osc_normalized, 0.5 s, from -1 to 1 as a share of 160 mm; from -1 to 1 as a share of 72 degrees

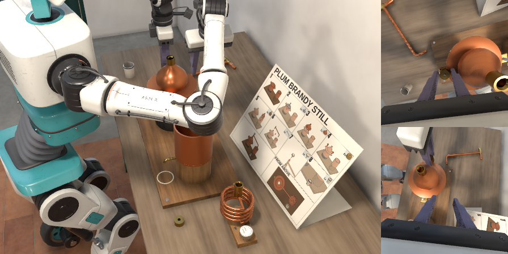R 452 -195 279, 11 32 -94, 95 -33 0, 52. L 430 -3 192, 0 0 -100, -41 -91 0, 38. Base. Camera -212 -1093 1053, 42 61 -67, 82 -57 -1

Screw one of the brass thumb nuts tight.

[0.000, 0.000, 0.000, 0.000, 0.000, 0.000, 0.19, 0.000, 0.001, 0.003, 0.002, 0.000, 0.828, 0.41, 0.000, 0.000, 0.000]
